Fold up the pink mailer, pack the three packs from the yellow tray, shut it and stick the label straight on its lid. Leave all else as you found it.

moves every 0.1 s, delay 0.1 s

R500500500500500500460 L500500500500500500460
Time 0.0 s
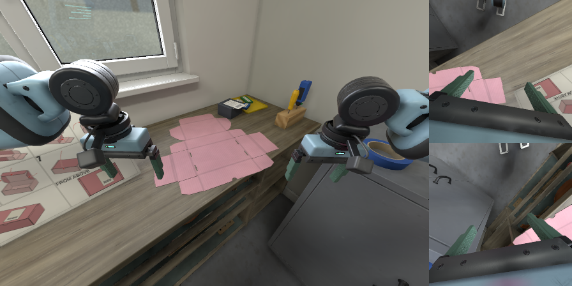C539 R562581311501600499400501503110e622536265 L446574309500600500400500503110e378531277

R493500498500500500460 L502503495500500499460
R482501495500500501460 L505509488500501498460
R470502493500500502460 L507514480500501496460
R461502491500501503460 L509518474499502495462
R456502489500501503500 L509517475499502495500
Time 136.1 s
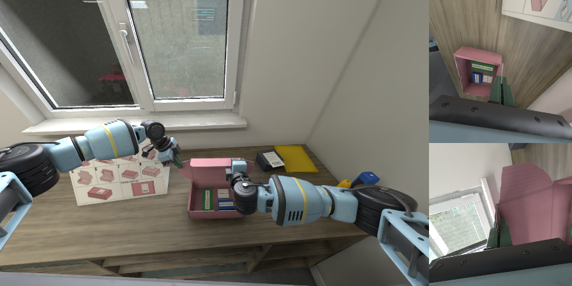C539 R517612359496532595501595468002e593583292 L457626362534594502497499600002e393560301

R502499503483501499500
R502499503482502499500
R502499503482502499534
R501499502483502499500
R501497502485501500530e495486508
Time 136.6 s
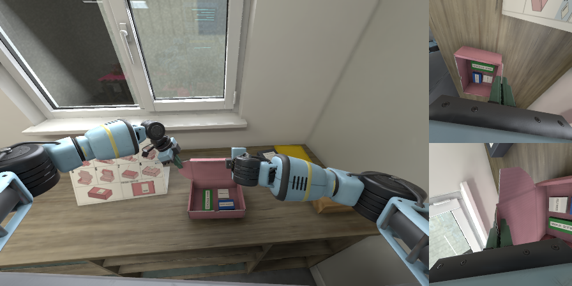C539 R517612360497563578502578437010e593576296 L457626362534594502497499600002e393560301

R508496501488500500500
R518497501491500500500
R527497502489500500500
R532496503485500500495
R530497503484500501500
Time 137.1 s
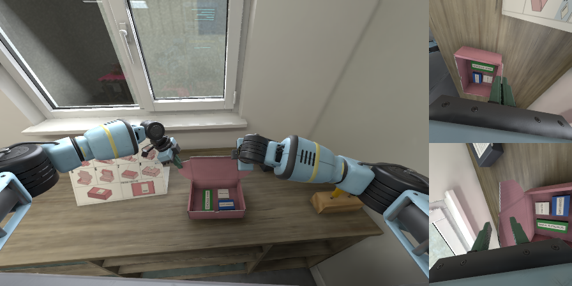C539 R524610361498579561502561421040e596570296 L457626362534594502497499600002e393560301

R525499503484499503500
R519502503485498506500
R513505502486497508500
R510508502486498509500
R508507502486498509500
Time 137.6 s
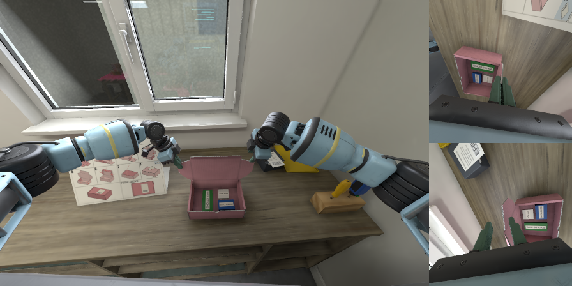C539 R537610362489593535501535406035e601567294 L457626362534594502497499600002e393560301

R508507502486497509500
R509507502486497509500
R509507502486498509500
R506510502487498509490
R498524501491498506500
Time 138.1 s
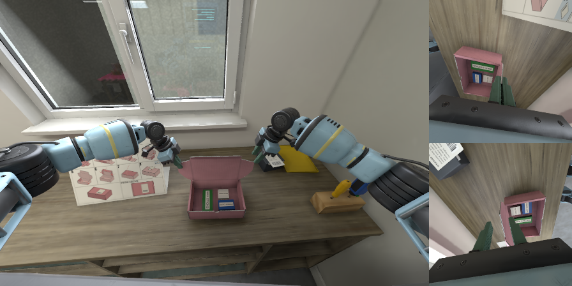C539 R542614363472596509501509400035e599568295 L457626362534594502497499600002e393560301

R491537500495499503495
R491529499
R496513500e497503501
R499504501e500498500
hold
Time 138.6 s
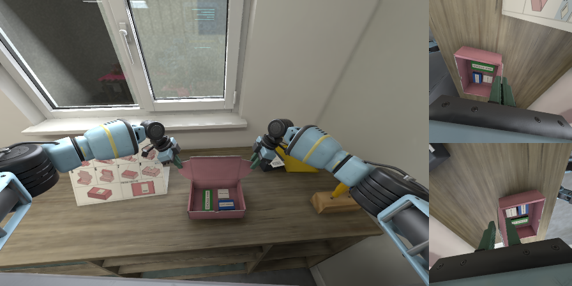C539 R539626363466594499503500400022e594574296 L457626362534594502497499600002e393560301

hold
R500500500500500500478
hold
hold
hold
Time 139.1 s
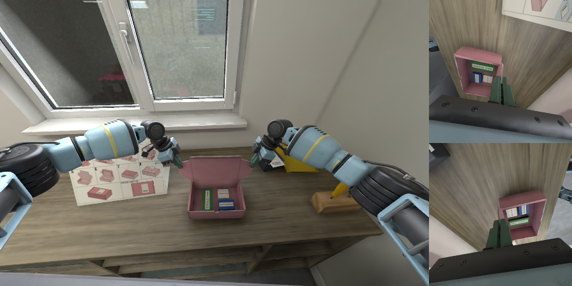C539 R539627364466594499502500400002e594573296 L457626362534594502497499600002e393560301

hold
hold
R500500497500508500500 L500501497499492500500
R500500494499516500500 L501501495499484500500
R499500493500519500500 L501501493500481500500e489494495
R499500494500520500500 L502501493500480500500
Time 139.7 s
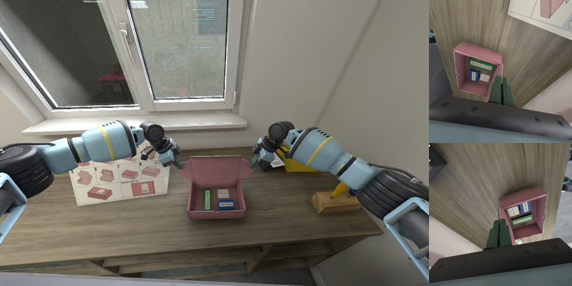C539 R539627362466594504487500401002e597574294 L457626361534594506482500598002e391560300

R498500495500520500500 L502501494499480500500
R497500495499520500500 L503501495499480500500
R497500495499520500500 L503501495500480500500
R497500495500519500500 L504501495500480500500
R496500495500519500500 L504501496500480500500
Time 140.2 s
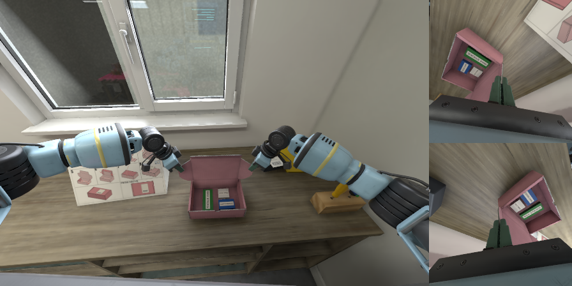C539 R538627358470594517452500412002e602576290 L458626357529594518448499585002e387557297

R496500496500519500500e503499498 L505501497500481500500
R496500496500516500500 L504501497500484500500
R497501497501512500500 L503502498500488500500
R497501497501510501500 L503502497501490500500e502497502
R497501497501510501500 L503502497501490500500
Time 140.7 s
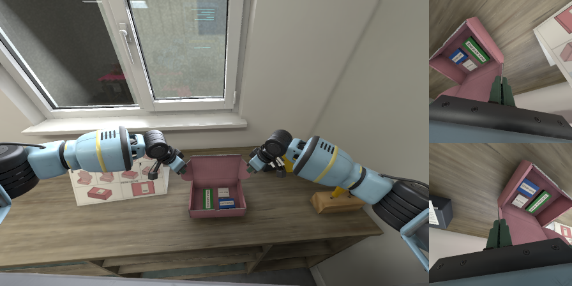C539 R535627356476594526429501430002e604577289 L461626355523594527426499567002e387557298

R497501497501510501500 L503502498501490500500
R497501497502510501500 L503502497502490500500
R497501496502510501500 L503503497502490500500
R497502496502510501500 L503503497502490499500
R497502497502510501500 L503503497502490499500
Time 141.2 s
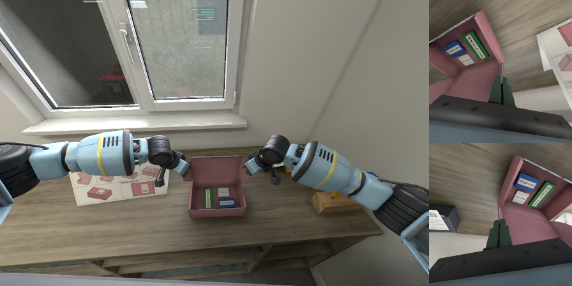C539 R534627354481592533417503444002e604579288 L463626353517592534415497552002e388556298

R497502497502510501500 L503503497502489499500
R497502497502510501500 L503503497501490499500
R497502497502510501500 L503503498501490499500
R497502497502510501500 L503503498502490499500
R497502498502510501500 L503504498502490499500
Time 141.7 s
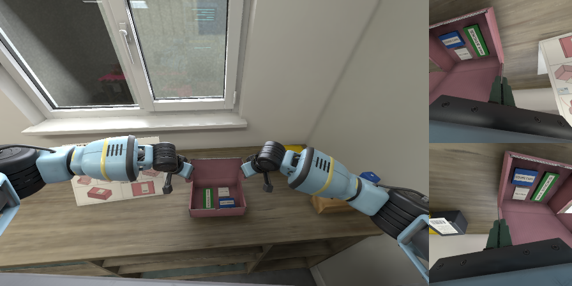C539 R532628352486590541408504461002e603582287 L465627351512590542407496535002e390558299

R496502498502510501500 L503504498502490499500
R496502498502510502500 L503504498502490498500
R497502498502510502500 L503504499501490498500e506503503
R497502499501510502500 L503504499501489498500
R497502499502510502500 L503504499502489498500
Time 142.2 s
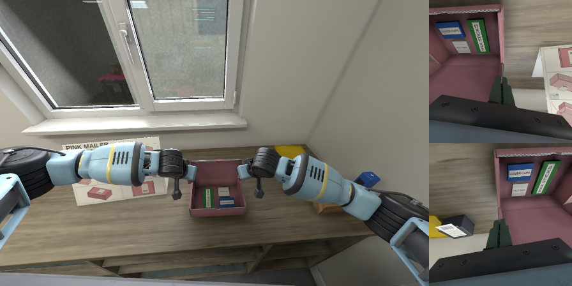C539 R530629351492588547403503478002e601585287 L467627350505588547402496518002e393561301

R497502499502510502500 L503504499502490498500
R497502499502510502500e494503501 L503504500502490498500
R497502499502510502500 L503504500502490498500
R497502500502510502500 L503504500502490498500
R497503499503510502500 L502505500503490498500
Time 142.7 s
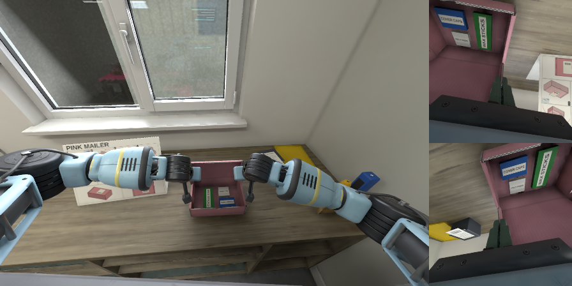C539 R528630350498585552400500495002e598588287 L469628349499585552400499500002e397564302

R499507494509507502500 L501509496508493499500
R500511490515503501500 L500513491514496499500
R501514488518501500500 L499516488517498499500e501519495
R502514489518501500500 L498517489517499499500e502520495
R502515490516500500500 L498517490516500500500e503521494
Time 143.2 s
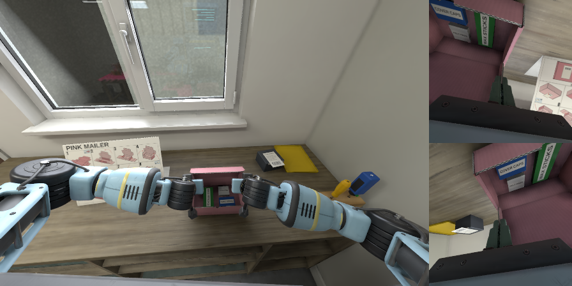C539 R526634346500570571400498503002e598595282 L470633345496570571400502493002e399571301

R503515491516499500500 L497517490515501501500e504521494
R503515492515498498500 L497516492514502501500
R504514494514497497500 L496516493513503502500
R504514495513497497500e503508488 L496516494512503502500
R503513496512498498500 L497514495511502502500
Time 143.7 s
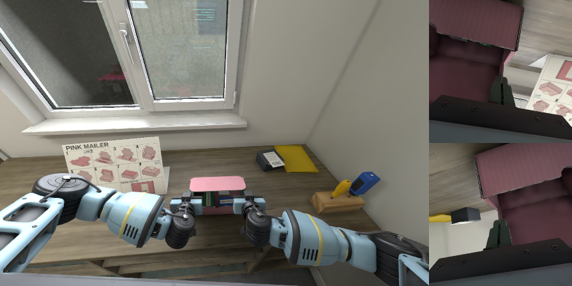C539 R527641341497545589400500497002e601603272 L469640340498545589400499498002e402582298

R502509498507499499500 L497510496507501501500
R501503500
hold
hold
R501501501500501501514
R501500499500501501516
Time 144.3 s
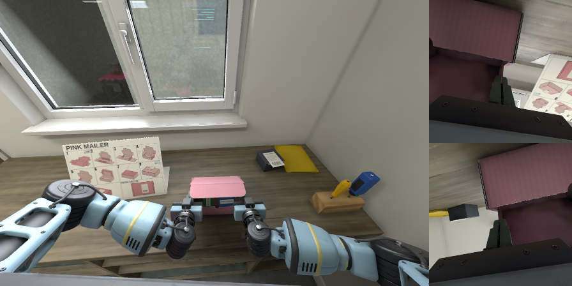C539 R528644340496537593400502495002e601605269 L469643340498537593400498498002e403586297

R500495490
R501491481498500500512
R505490481492500500500 L498503499
R508490486486501501540e513487503
R512489492483501503500
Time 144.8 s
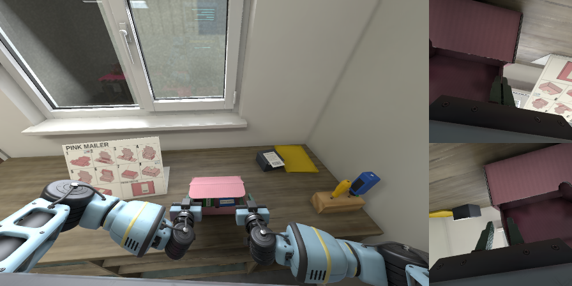C539 R529641334497542591400501496030e604604267 L469643340499536593400499499002e403586297

R515489496482500504500
R518489502482499506500
R521489506483498508500
R522488507484498509500
R520488507484498509526
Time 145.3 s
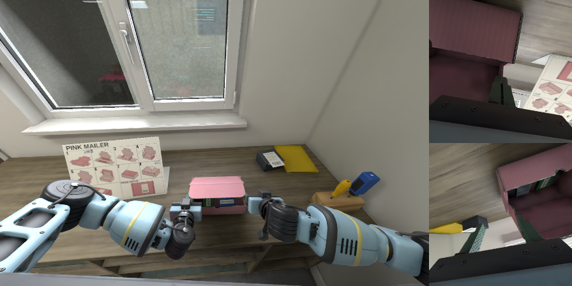C539 R538635333491568573400491497070e615592268 L469643340499536593400499499002e403586297

R514490510483497508500e515472503
R508492513483496508500e507476508
R500493516484496508500e499483513
R494494517484495508500
R490495518484495507500
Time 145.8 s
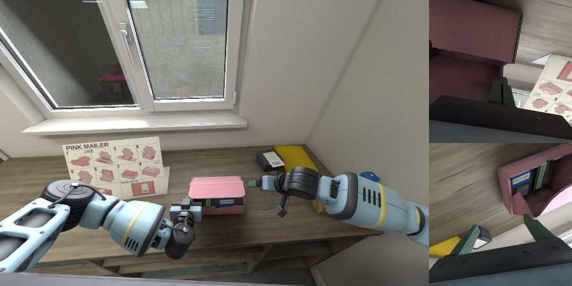C539 R545630339476584548403474497096e622579270 L469643340499536593400499499002e403586297

R490495519484495507500
R489495518484494508500
R488497517484494508500
R479506514485495509500
R469516511488495510500
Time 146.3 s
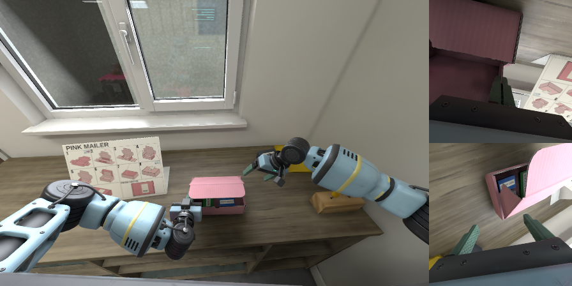C539 R539627349460590518408460497096e612577282 L469643340499536593400499499002e403586297

R462526506491495510500
R461530503493497509500
R468526501495498507500
R477519500498499504500
R488516500e489504503
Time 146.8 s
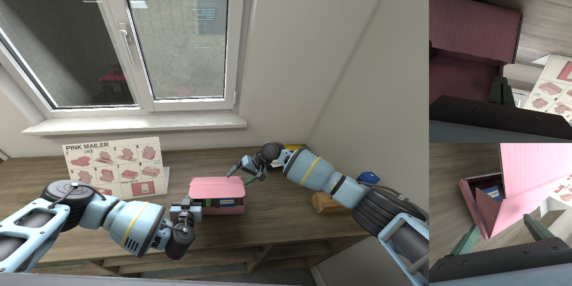C539 R521639353444583500417444498096e595586290 L469643339499536593400499499002e403586296

R496516500500500498500e493502503 L498502499498500502514
R500510501
L499501498499500500514
L501494491e499498501
L500491482498500500505e498498500
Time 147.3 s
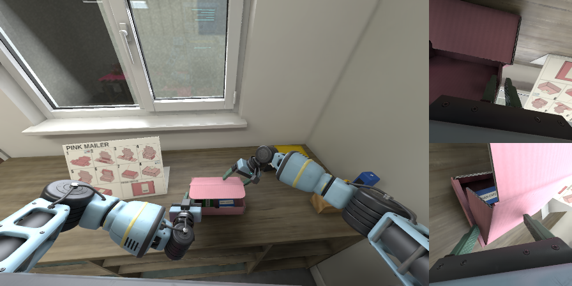C539 R518644353444583499417444499096e592587291 L469643339498537593400498499018e403586297

L497491480492499499500e491494499
L493493482486499499540e485489499
L492494483482499499540e484487499
L495495482481499499532e486488499
L499495480482499499500e491489500
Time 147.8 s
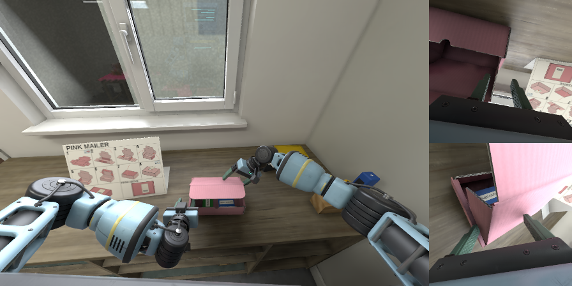C539 R518644353445583499417445499095e592587291 L466639328498554584400499498052e398582296

L502496478482499499500e495491501
L503497476481500500500e497493502
L504496476481500500534e499493503
L506496478482500500500e502494504
R500506499500499499500 L509497481482500500500e505495505
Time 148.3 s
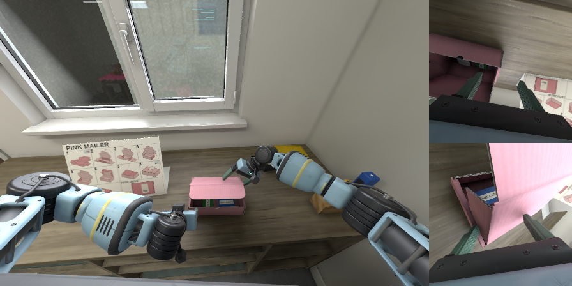C539 R518644353445583499417445499095e591587291 L467636316498580560400500497084e395577297

R499510499500499495500 L516500488481500500500e511496507
R498514499501499491500 L522501495481500500500e517497509
R498516499501499490500 L526502500481500499500e522498511
R498517499500499490500 L528503502481500499500
R499518499500499490500 L529502503482500500500
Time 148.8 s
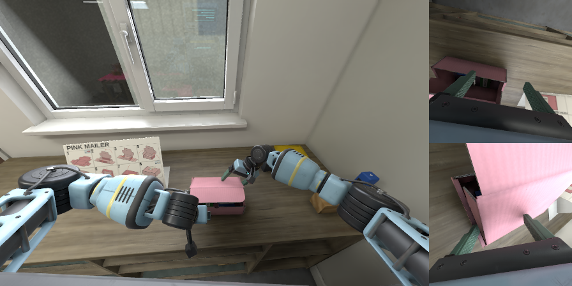C539 R517646354454589500411454499095e589585294 L477636311499596530400500498103e402575302

R499518499501499492500 L528500503482500500500
R499516499501499496500 L522501502486500499500
R500515499500499499500 L515501502491500499500
L508500502495500500500
hold
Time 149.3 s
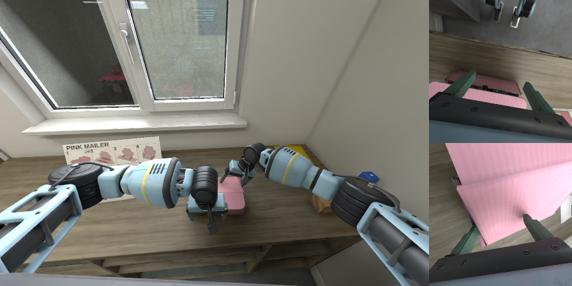C539 R516647354465594500406465499095e585583296 L490637311500600502400500498103e414577305

hold
L500500503
hold
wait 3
L500500503
hold
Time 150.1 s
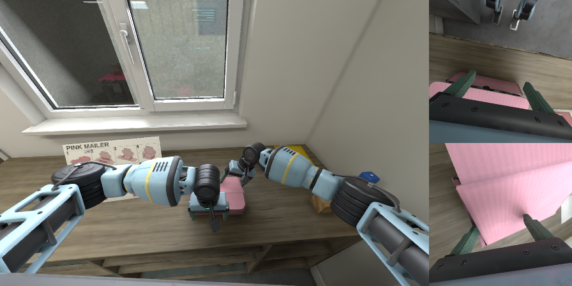C539 R517647354465594500406465499095e585583296 L490637311500600500400500498103e415577305

L500500503
hold
hold
hold
R501513498500500503500 L500503510492500500500
R501512498500500505500 L501507517484501500500
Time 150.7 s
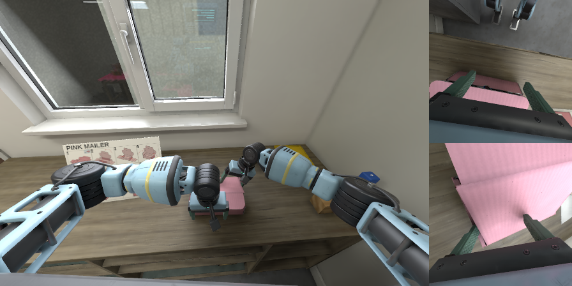C539 R517647353466594500406466499095e585583296 L490637312500600500400500498103e415577305

L501511514481501499500
L501513508483500499500
L501514509490500500500
L501515511498501500500
L501515514504501500500e503500500
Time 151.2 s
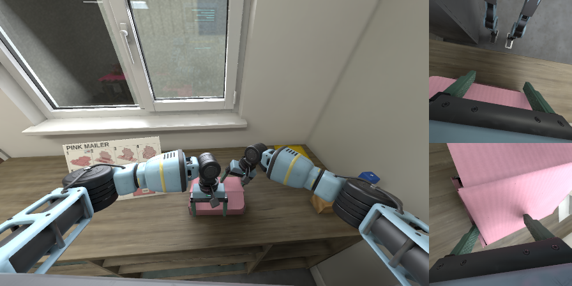C539 R517647354463593501407463499096e586584296 L490642316500596472400499498104e420580305

L501514516509500500500
L501510518512500500500
L501505520514501500500
L501502523515501500500
R500515497499499501500 L500500524514500500500
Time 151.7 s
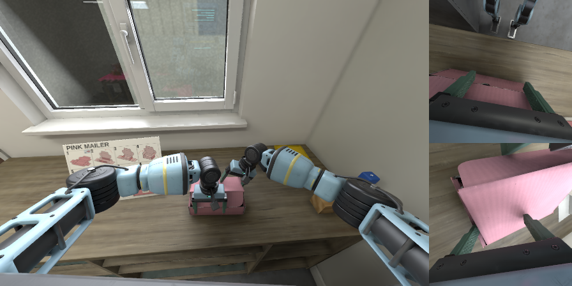C539 R517647354463593501407463500096e586584296 L490649323500599487400499498104e420581305

R500517497500498495500 L500498517509500500500
R499520497500498490500 L500496508
R498521497499499487500 L500497501
R498521497499500486500 L499500496
R498520497499500488500 L500501494
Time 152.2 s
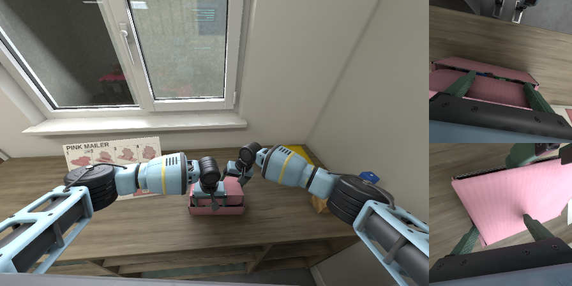C539 R516648354474597500403474499095e581582298 L490648329500600499400500498103e419579305

R499519497499500491500 L499498495501500500460
R499516497500500496500 L495487496501500500460
L491477501500500500460
L493483515e496487504
L497498527e506492504
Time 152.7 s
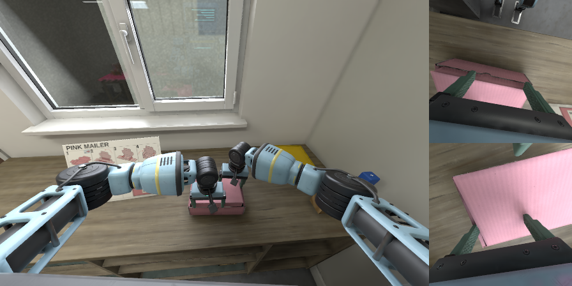C539 R516650353489599501401489498095e575581300 L488642326500600500400500498103e416577305

L500516523500500500460
R500511497 L501527512500500500469
R500497497 L500525504
R500483497 L500516502
R500482499 L500511501
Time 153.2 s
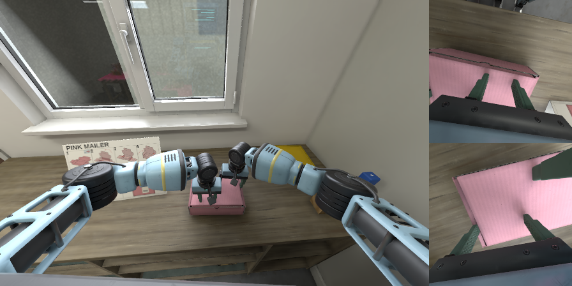C539 R516650352490599500401490498096e576580300 L488649334500600499400500498050e419579305

L501507500501501500500
R499501499 L501496499
Re499497501 L500484499
L500485500
L500495499
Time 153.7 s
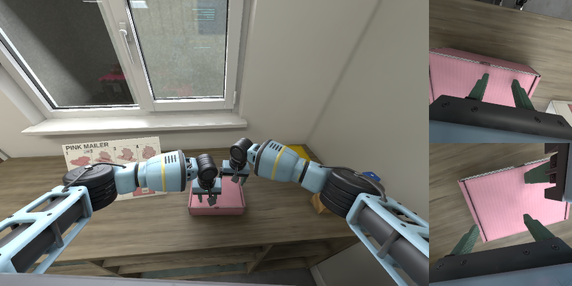C539 R516645352488599501401488499096e578578300 L488648334500600500400500499050e419578305

L500501499
hold
hold
hold
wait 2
R500502500 L500501499
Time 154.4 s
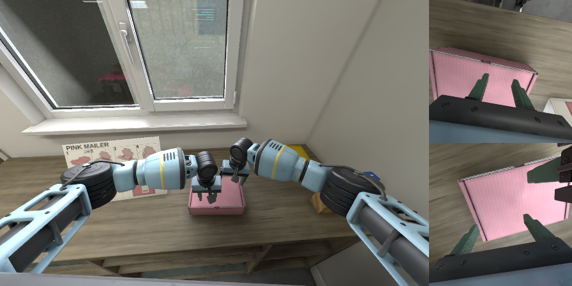C539 R516645353488599501401488499096e578578300 L488647335500600500400500499050e418578305

R500503500 L500502497
hold
hold
hold
R505496501502496498460 L494496508500500499486
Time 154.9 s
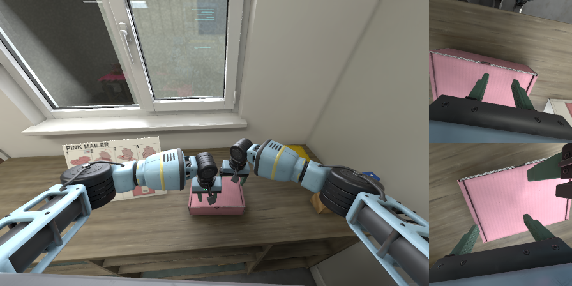C539 R516646353488599501401488499096e577578300 L488647334500600500400500499050e418578305

R510490503504492496460 L487490516500500497500
R515484506506489495460 L482485523500500495500
R518482507508486494460 L478483527500500495500
R520483508509485493469 L477482529500500495500e482488500
R521485508509485493500 L477482529500500494500e484488499
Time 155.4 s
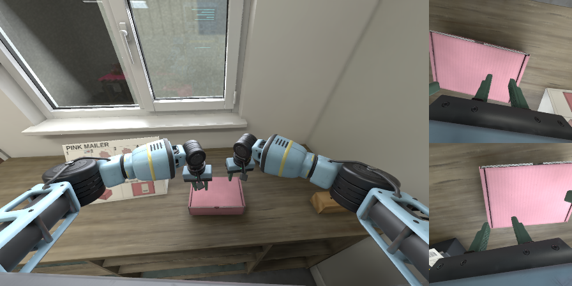C539 R523638355495599510402498479040e582574300 L479640345507600500400507499036e412575305

R522489508508485493500 L476481529500500494500
R522491510509485493500 L477481528500500495500
R523497509508485493500 L482487522500500496500
R524498510508485494500 L488491516500500497500
R525499510509485494500 L494495508
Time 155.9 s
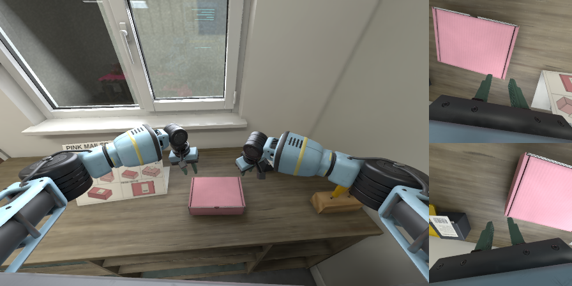C539 R535633360503597526413515453030e591569299 L467630359516599500401516499036e405570304

R525501510509485493500e519494493
R524501510509485493500e518493493
R524500510509485494500
R524499510509485494500
R525501509508486493500
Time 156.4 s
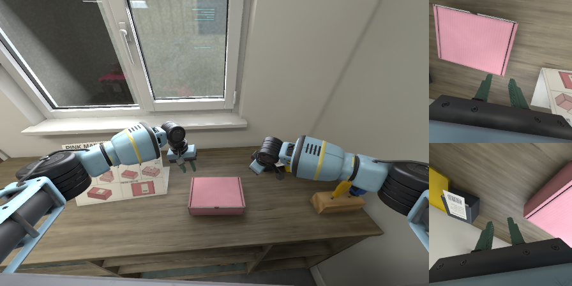C539 R549633365504590543433534434030e602566294 L466629359517599500401517499036e405569304

R524501510508485493500
R524500510509485493500
R524500510509485493500
R523501509509485494500
R523500509509485494500
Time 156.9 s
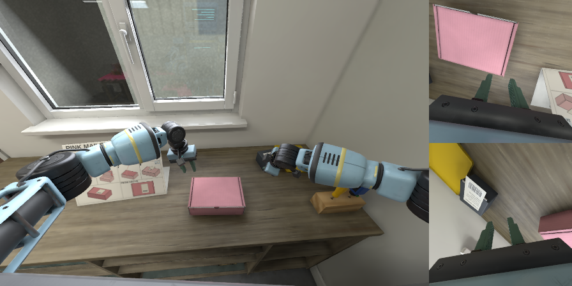C539 R562633371501582558459553426030e611565287 L466630359517599500401517499036e405569304

R524500509509485493500
R524500510509485493500
R523503510508485493500e511496490
R524506510509486494500e509498491
R525509510509486494500
